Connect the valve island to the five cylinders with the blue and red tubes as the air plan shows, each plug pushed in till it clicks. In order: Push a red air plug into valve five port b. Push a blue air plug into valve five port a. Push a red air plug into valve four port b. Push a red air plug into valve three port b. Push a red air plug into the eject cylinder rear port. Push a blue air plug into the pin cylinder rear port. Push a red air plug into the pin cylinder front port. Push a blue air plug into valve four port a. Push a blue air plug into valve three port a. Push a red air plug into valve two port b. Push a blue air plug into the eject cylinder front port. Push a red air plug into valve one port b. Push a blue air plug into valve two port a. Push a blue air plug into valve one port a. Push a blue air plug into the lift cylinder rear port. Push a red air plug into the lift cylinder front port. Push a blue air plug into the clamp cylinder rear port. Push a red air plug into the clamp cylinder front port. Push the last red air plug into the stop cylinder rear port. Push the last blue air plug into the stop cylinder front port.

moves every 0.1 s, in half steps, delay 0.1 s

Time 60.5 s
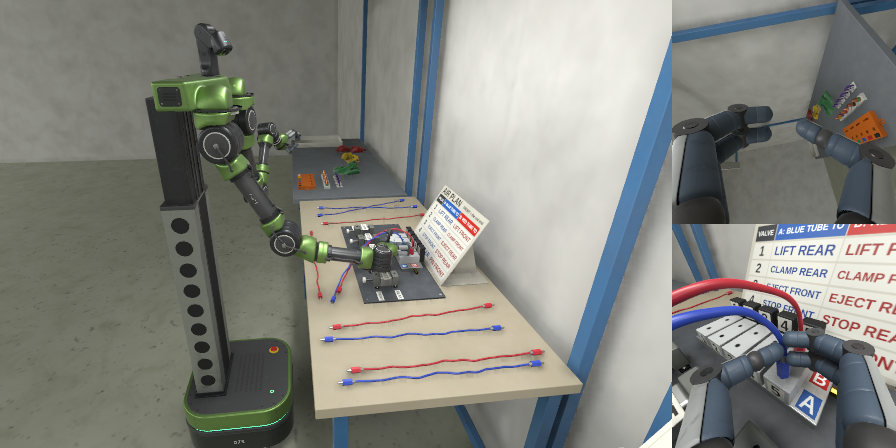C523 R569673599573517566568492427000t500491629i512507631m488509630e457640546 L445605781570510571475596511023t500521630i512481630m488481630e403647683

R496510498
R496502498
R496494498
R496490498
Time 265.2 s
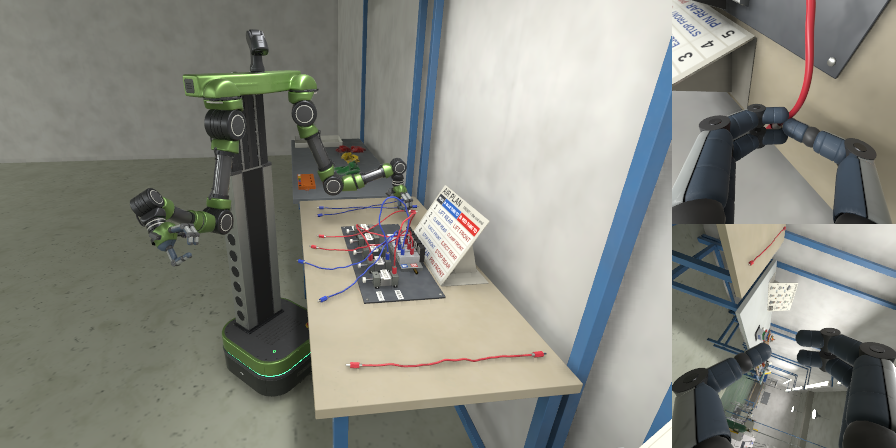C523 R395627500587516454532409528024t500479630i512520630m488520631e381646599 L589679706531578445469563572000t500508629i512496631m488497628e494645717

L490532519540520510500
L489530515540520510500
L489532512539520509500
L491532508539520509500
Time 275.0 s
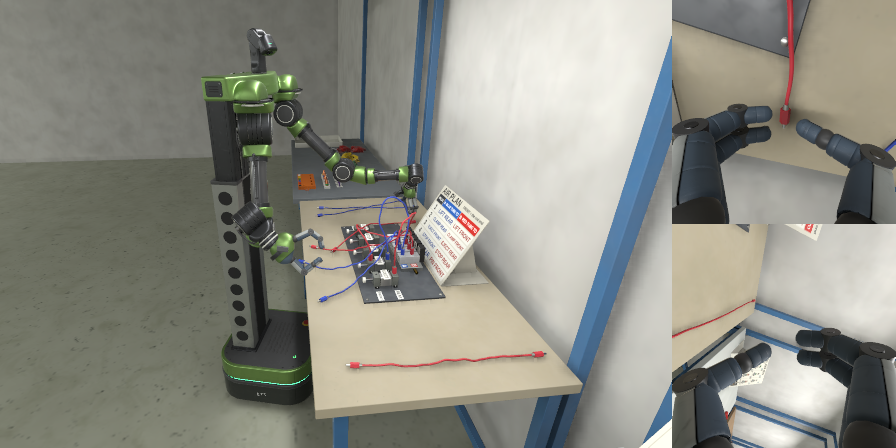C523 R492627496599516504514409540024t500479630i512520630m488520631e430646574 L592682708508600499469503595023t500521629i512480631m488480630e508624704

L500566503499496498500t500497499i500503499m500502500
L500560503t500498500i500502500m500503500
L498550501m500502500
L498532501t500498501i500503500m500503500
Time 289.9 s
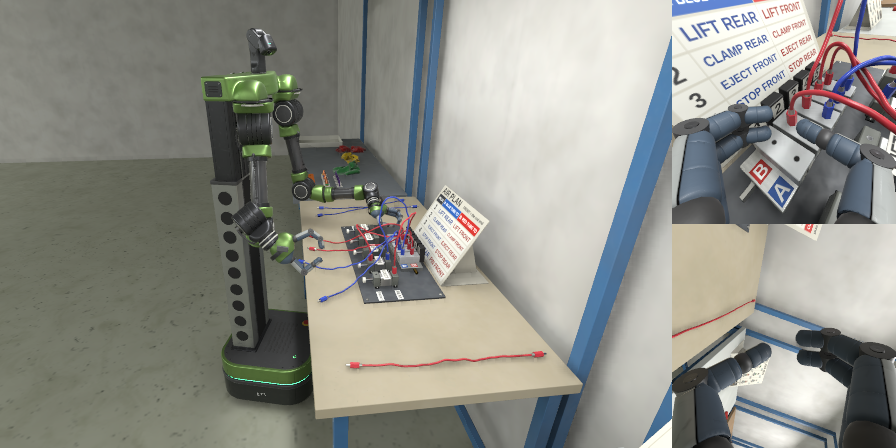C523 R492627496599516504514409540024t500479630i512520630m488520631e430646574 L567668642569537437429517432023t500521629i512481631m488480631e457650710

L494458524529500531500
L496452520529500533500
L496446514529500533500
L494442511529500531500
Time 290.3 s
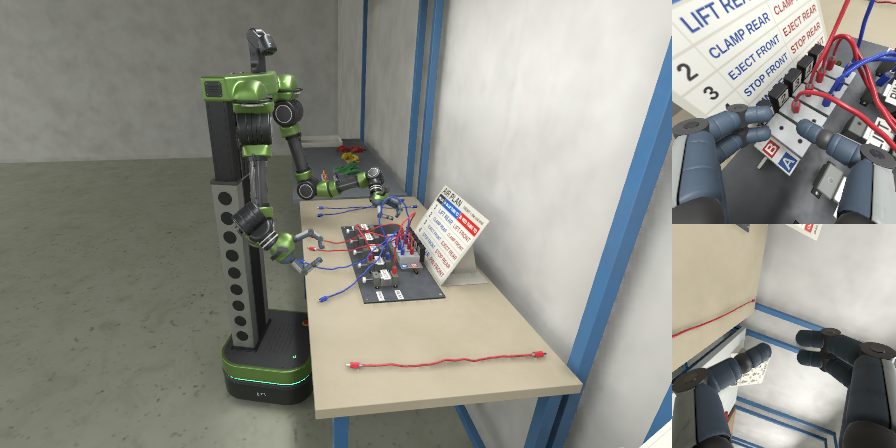C523 R492627496599516504514409540024t500479630i512520630m488520631e430646574 L566662646559560446426515435024t500521629i512480631m488480631e464649708

L486436512522500526500
L472432516514498519500
L443434523501496510500
L417442529487494500500
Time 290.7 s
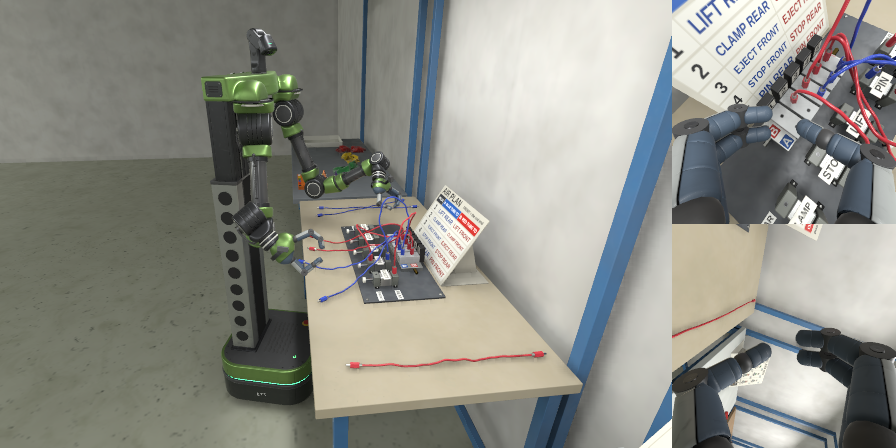C523 R492627495599516504514409540024t500479630i512520630m488520631e430646574 L563650649550574455424512436024t500521629i512480631m488480631e474645705

L395460538479492494500
L388478541476490494500
L383492542476490494500
L385500541478490495500
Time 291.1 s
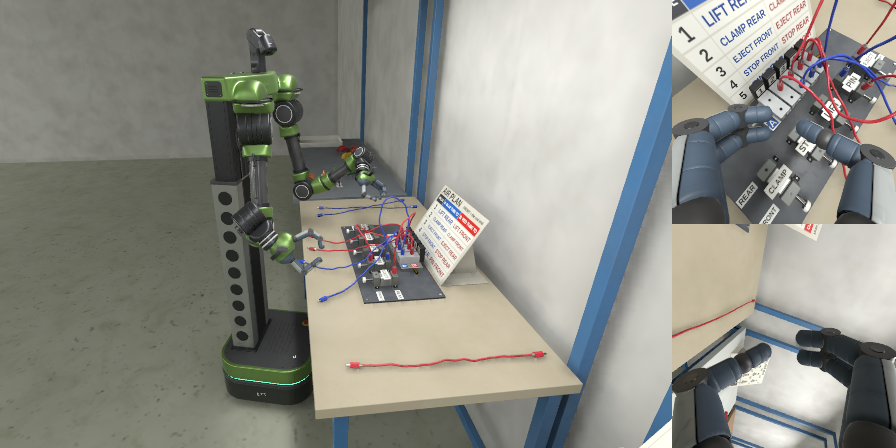C523 R491627496599516504514409540024t500479630i512520630m488520631e430646574 L545644655554568450428506431024t500521629i512480631m488480631e459650710

L392504537482490497500
L407504533485492497500
L427504526489494499500
L446502520492496499500
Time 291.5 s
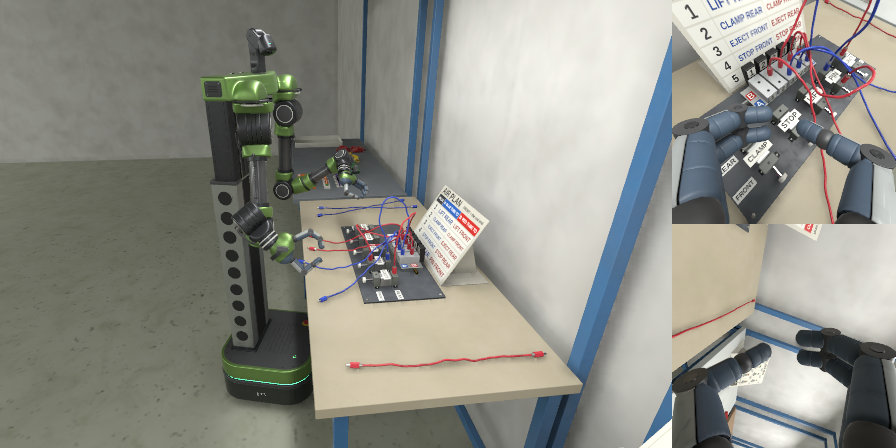C523 R491627496599516504514409540024t500479630i512520630m488520631e430646574 L527644661558560446432499427024t500521629i512480631m488480631e433651715

L468500512494498500500
hold
hold
hold
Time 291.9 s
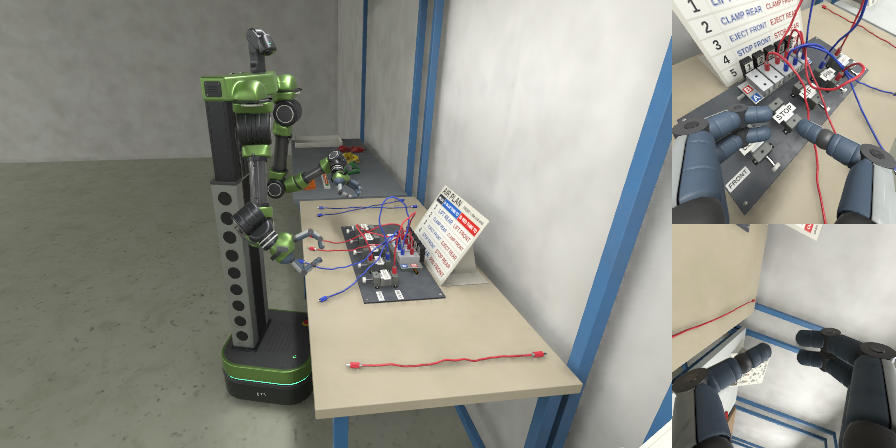C523 R492627496599516504514409540024t500479630i512520630m488520631e430646574 L521644663559559445433497426024t500521629i512480631m488480631e423649715

B500498501
B499493502
B498486504
B497479506
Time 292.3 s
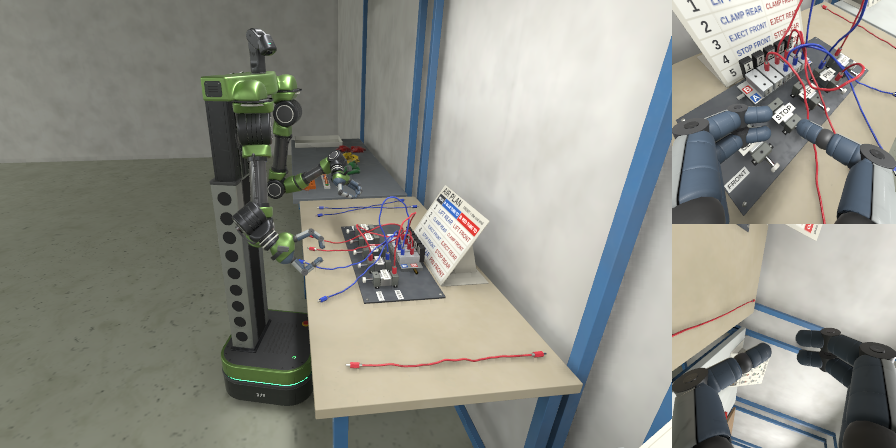C523 R492627495599517504514410540024t500479630i512520630m488520631e430646573 L521645662559559445434497425024t500521629i512480631m488480631e422649714

B496472509
B495465511
B494459513
B493454514
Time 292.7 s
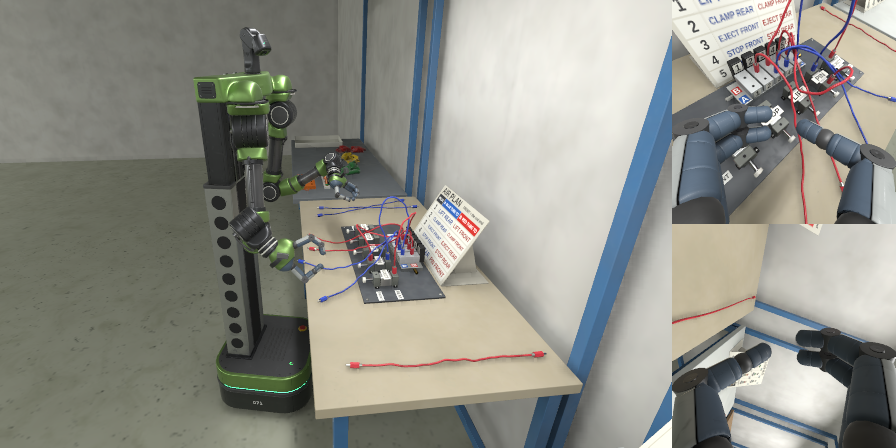C523 R493627484598516507512410541024t500479630i512520630m488520631e429646562 L517645652561559446436497423024t500521629i512480631m488480631e418649703

B493449516
B493444517
B492441518
L499500498 B491438519
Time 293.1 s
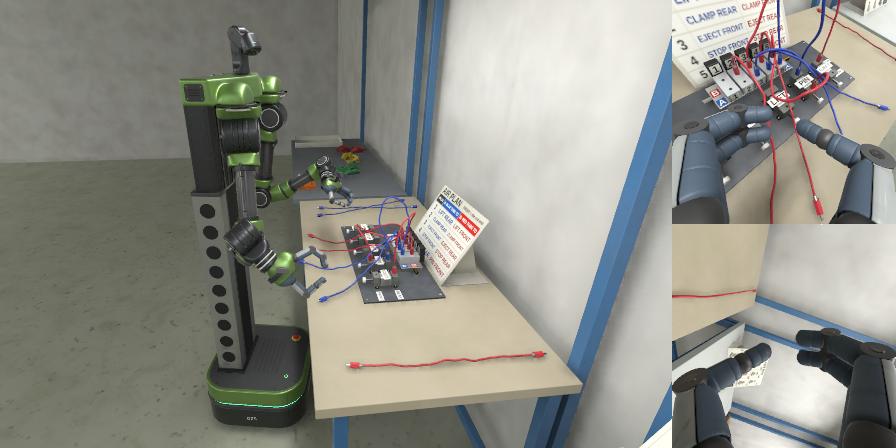C523 R495627465598516512510410541024t500479630i512520630m488520631e427646541 L511644634563559450440497420024t500521629i512480631m488480631e410649682

B491436520
B492435521
B492435520
B491435520
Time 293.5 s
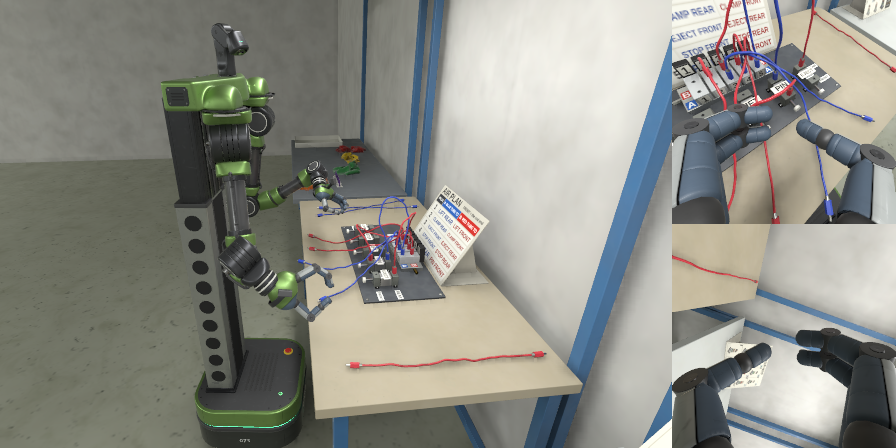C523 R500627443597516518508409542024t500479630i512520630m488520631e427646515 L505644612566559454445497417024t500521629i512480631m488480631e401649654

B491436520
B492439519
B492442518
B493446517
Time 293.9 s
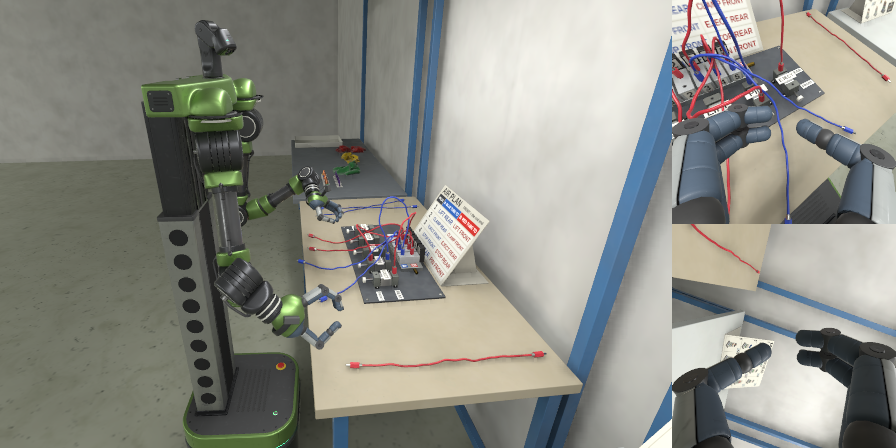C523 R505627421596516524505409542024t500479630i512520630m488520631e429646489 L501644591569559458450497414024t500521629i512480631m488480631e394649626

B493450515
B494456514
B495461512
B495467510
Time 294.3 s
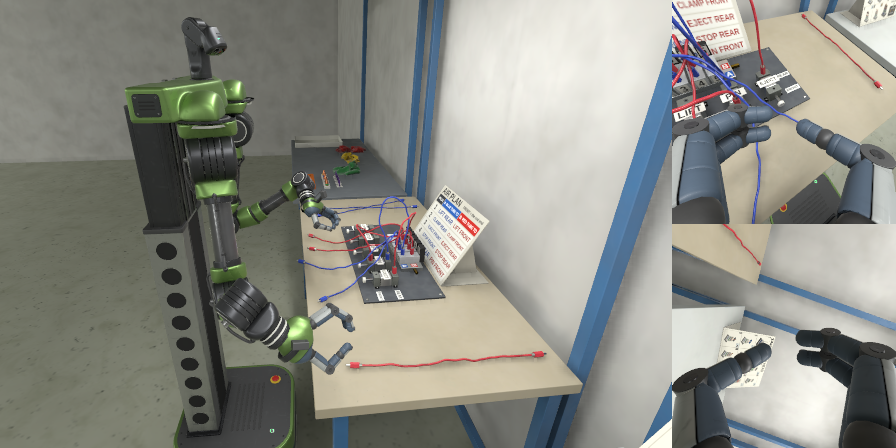C523 R511628405595516528503409542024t500479630i512520630m488520631e431646468 L498644574571559461454497411024t500521629i512480631m488480631e390649603

B496474508
B497481506
B498488504
hold
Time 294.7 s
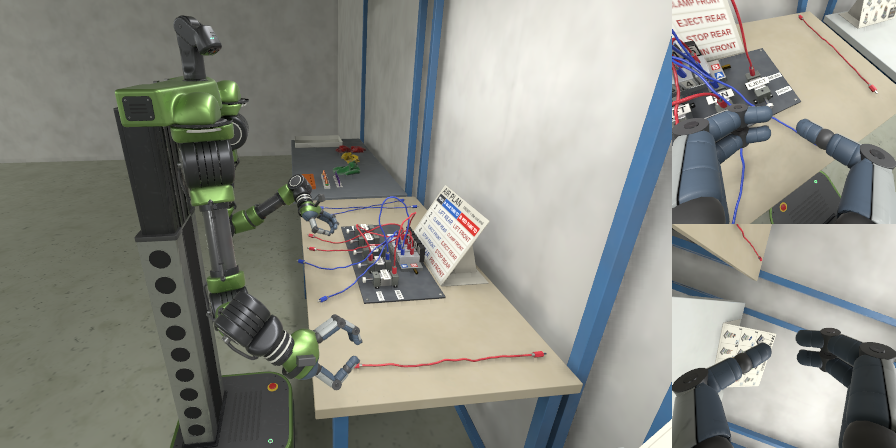C523 R513627397594516530502409542024t500479630i512520630m488520631e432646457 L497645566572559463456497410024t500521629i512480631m488480631e388649591

hold
hold
hold
hold
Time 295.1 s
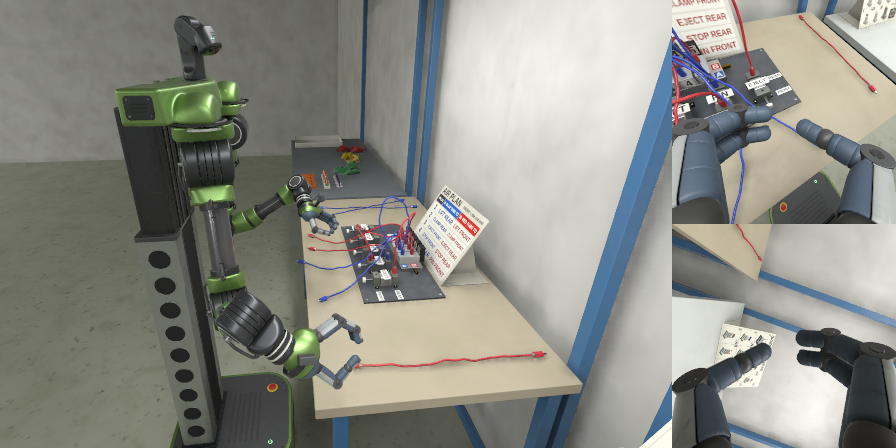C523 R514627398594516530502410543024t500479630i512520630m488520631e433646456 L497645566572559463456497410024t500521629i512480631m488480631e388649590

hold
hold
hold
hold
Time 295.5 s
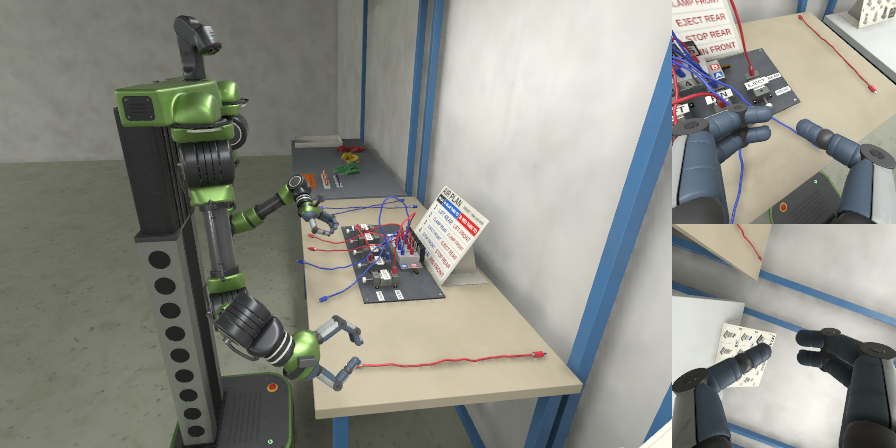C523 R514627397594516530502409542024t500479630i512520630m488520631e433646456 L497645566572559463456497410024t500521629i512480631m488480631e388649590

L500506497498494507500
L503512492499488514500
L505520485498480523500
L506524482498474528500
